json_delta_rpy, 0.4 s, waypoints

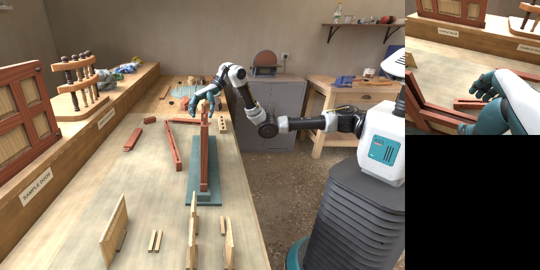R 604 -499 248, 31 40 -86, 81 -58 2, 55, tips 15 12 124, 21 82 125, 4 82 125, -12 83 122, -27 82 109. Base. Camera 1083 265 598, -48 -76 -44, -85 53 1

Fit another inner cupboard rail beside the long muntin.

{"arm": {"position": {"x": 4.3, "y": -63.3, "z": -3.9}, "rotation": {"roll": 5.1, "pitch": 0.9, "yaw": -24.5}, "grip": 0.58, "thumb": {"thumb_x": 0.1, "thumb_y": -0.5, "thumb_z": 0.0}, "index": {"index_x": 0.0, "index_y": 0.4, "index_z": 0.0}, "middle": {"middle_x": -0.1, "middle_y": 0.3, "middle_z": -0.1}, "ring": {"ring_x": 0.0, "ring_y": 0.4, "ring_z": 0.0}, "little": {"little_x": -0.7, "little_y": 1.6, "little_z": 0.1}}, "base": {"forward": 0.3, "left": 0.0, "turn_left": 0.0}}
